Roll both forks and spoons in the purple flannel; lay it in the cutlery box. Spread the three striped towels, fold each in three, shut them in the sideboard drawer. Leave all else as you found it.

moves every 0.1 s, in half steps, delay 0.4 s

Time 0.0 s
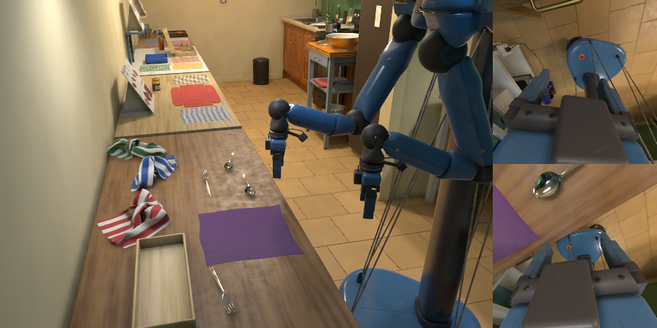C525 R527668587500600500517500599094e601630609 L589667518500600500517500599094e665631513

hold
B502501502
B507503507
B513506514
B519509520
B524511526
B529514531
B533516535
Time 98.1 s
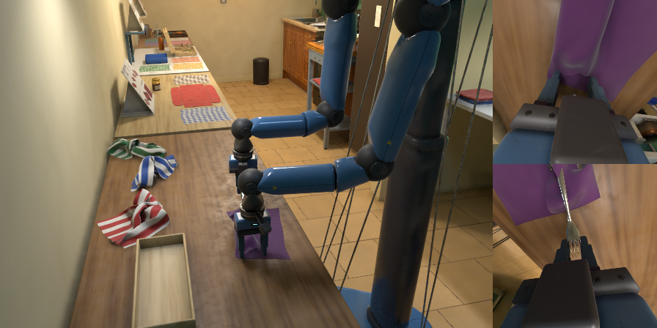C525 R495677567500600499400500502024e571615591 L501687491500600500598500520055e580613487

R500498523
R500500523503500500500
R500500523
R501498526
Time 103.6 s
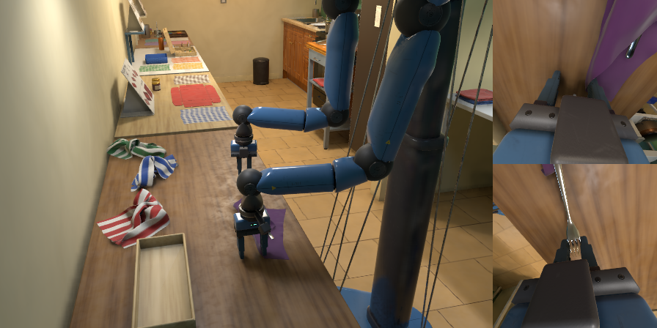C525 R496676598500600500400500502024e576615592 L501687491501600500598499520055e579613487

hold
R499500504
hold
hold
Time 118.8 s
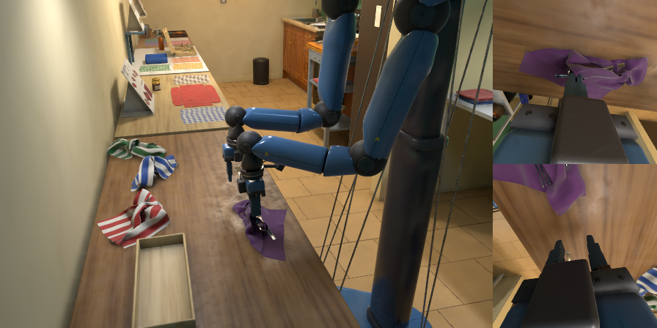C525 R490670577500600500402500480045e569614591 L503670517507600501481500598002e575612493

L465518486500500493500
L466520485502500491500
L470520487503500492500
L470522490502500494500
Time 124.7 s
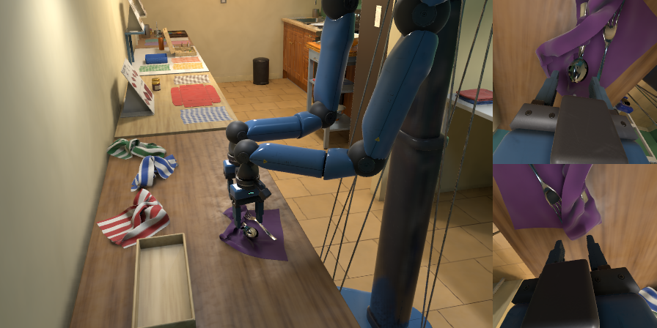C525 R491677556500600500402500480045e564614588 L499676513500600500592500539060e576613491

R500520500 L500520500
R500518500 L500518500
R500516500 L500516500
R500510500 L500510500
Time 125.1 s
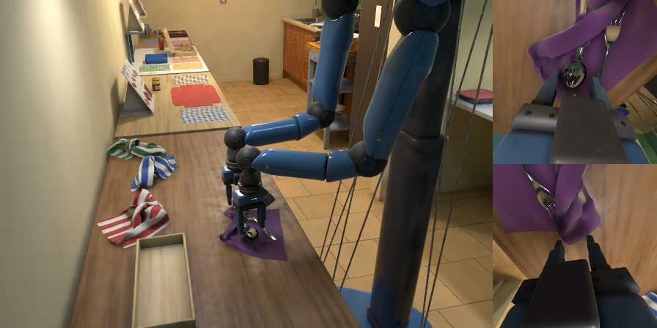C525 R490682556500600500402500480045e563614587 L501681513500600500591500542060e577613491

R500506500 L500506500
hold
hold
hold
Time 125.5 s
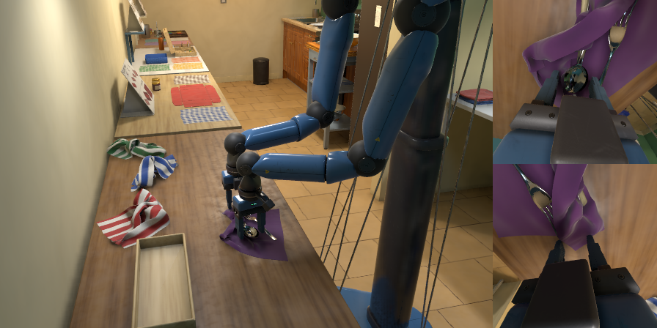C525 R490686556500600500402500480045e562614587 L500685513500600500590500543060e576612492

hold
hold
R500500500500500500493 L502500501500500500493
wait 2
R502500501500500500493
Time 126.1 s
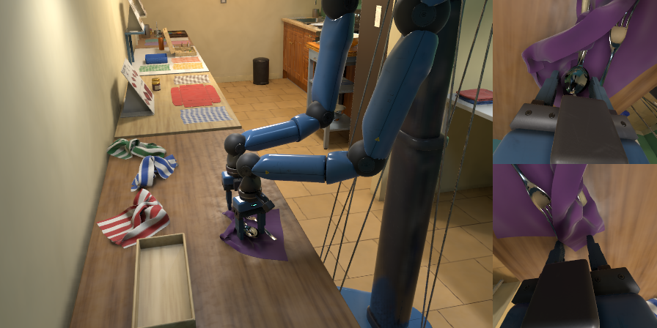C525 R490687556500600500402500480045e562614587 L500685513500600500590500543060e576612492

L500498500500500500493
R500500500500500500493
L500500500500500500493
R501500498500500500493
L500500500500500500493
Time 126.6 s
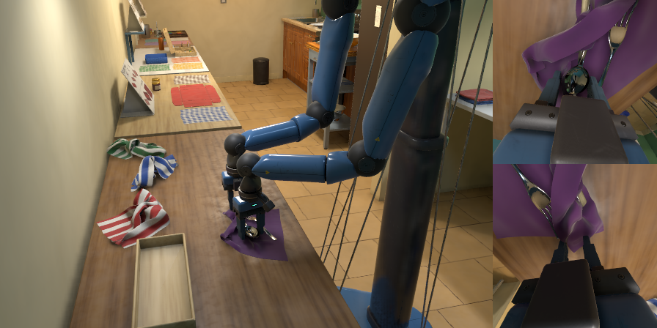C525 R490687556500600500402500480031e562614587 L501685513500600500590500543053e576612492

R500500500500500500493
L501500498500500500493
R500498500500500500497
L500500500500500500493
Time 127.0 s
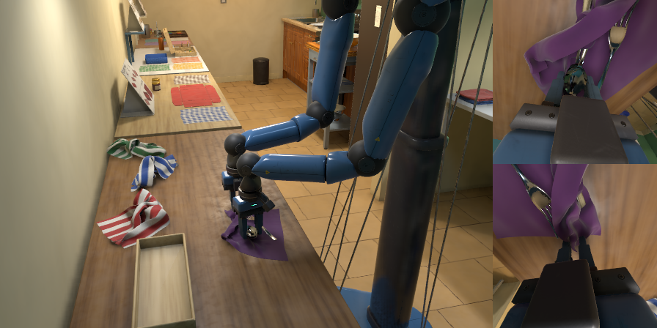C525 R490687556500600500402500480017e562614587 L501685513500600500590500543040e576612492

R502500501500500500497
L503504500500500500493
hold
hold
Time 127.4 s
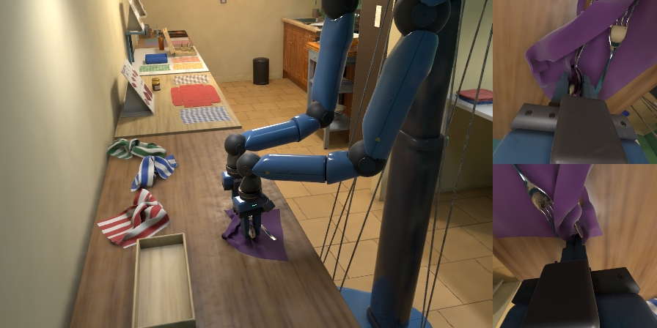C525 R490686556500600500402500480005e562614587 L500685513500600500590500543022e576612492

hold
R500500500500500500504 L500498500500500500493
L500498500500500500504
hold
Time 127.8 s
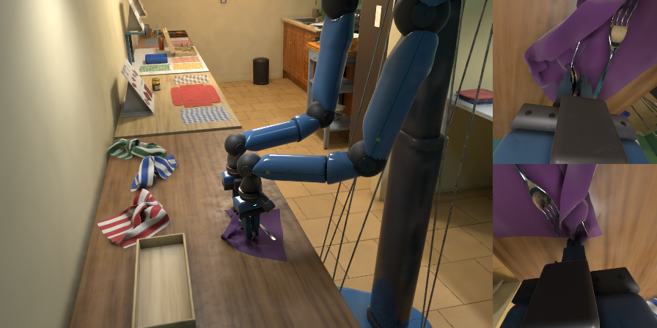C525 R490687556500600500402500480002e562614587 L501685513500600500590500543017e577613492

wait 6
R498498499
R498496499 L501496498
R496494499 L502494494
R493492500 L504492491
R491490498 L506490489
R491490498 L506488489
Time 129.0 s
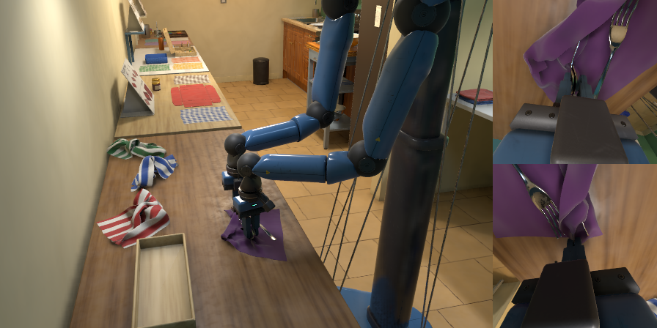C525 R490686556500600500402500480002e562614587 L501685513500600500590500543017e577613491

R491492498 L507490488
R492494497 L507492488
R494496498 L507494488
R496498499 L505496486
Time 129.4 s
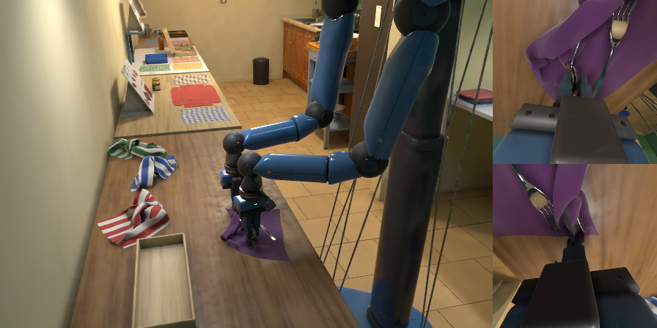C525 R488685556500600500402500480002e561614587 L501684512500600500590500543017e578613491

R494498501 L505498486
R494498501 L508498486
R496498499 L508496486
R496498499 L507496488
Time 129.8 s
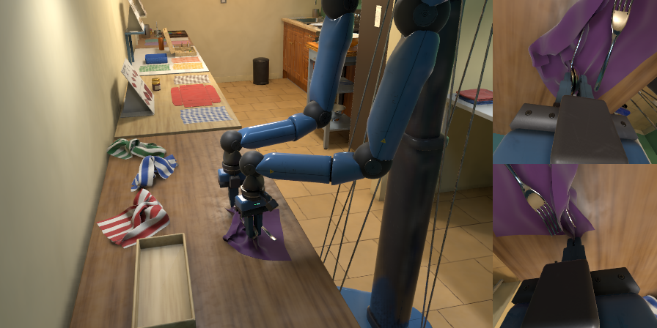C525 R487684555500600500402500480002e560613586 L503682509500600500590500543017e580613490

R496498499 L505498486
L506498485
R497500500 L508498486
R496500502 L509498484
